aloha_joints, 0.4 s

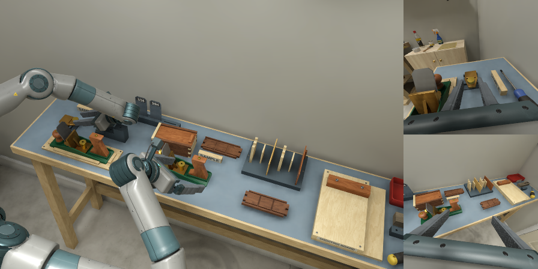R joints 57 66 -27 138 -123 104 61, 565 -415 236, 73 -15 -67, -21 -98 0, 128. L joints 99 -9 -142 56 -74 113 156, 646 181 52, -24 86 -44, 96 27 1, 42. Torso joints 671. Base. Camera -42 -871 1200, 58 38 -72, 59 -81 4
[1.720, -0.154, -2.472, 0.981, -1.288, 1.977, 2.722, 0.32, 0.999, 1.158, -0.465, 2.405, -2.140, 1.818, 1.060, 1.00, 0.671, 0.000, 0.000, 0.000]

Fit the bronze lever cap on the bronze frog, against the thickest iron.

[1.726, -0.105, -2.480, 1.060, -1.297, 1.941, 2.762, 0.32, 0.998, 1.159, -0.464, 2.405, -2.139, 1.817, 1.060, 1.00, 0.671, 0.000, 0.000, 0.000]
